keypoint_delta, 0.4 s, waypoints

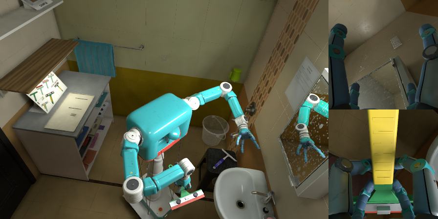R 182 1158 590, -1 100 1, 93 1 -37, 38, tips 0 -26 121, 25 0 122, 0 26 122, -26 0 121. L 616 1044 823, -6 5 -100, -16 99 6, 126, tips 0 73 123, 73 0 123, 0 -73 123, -73 0 123. Base. Camera 1541, 5 68 73, 100 -7 0

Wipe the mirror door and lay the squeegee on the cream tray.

R481494513516500492490498503t500528484i461496474m498460469r541497466 L479489518502500500496499502t500500500i500500500m500500500r500500500 B506501513
